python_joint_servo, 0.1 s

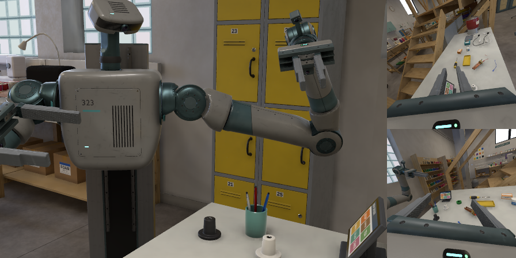R joints 46 24 -16 118 -87 66 4, 575 -17 265, 18 98 -7, 91 -19 -36, 128. L joints 5 72 60 133 -90 90 13, 440 493 353, 91 -16 -39, -24 -96 -16, 30. Torso joints 547. Camera 1311 191 427, -98 5 -20, 5 100 1
right.servo_j([0.810, 0.414, -0.283, 2.054, -1.518, 1.150, 0.062])
right.gripper.move(0.128)
left.servo_j([0.096, 1.257, 1.047, 2.318, -1.567, 1.563, 0.223])
left.gripper.move(0.030)
torso.move(0.547)

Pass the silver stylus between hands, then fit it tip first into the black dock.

left.servo_j([0.065, 1.256, 0.992, 2.333, -1.463, 1.591, 0.156])
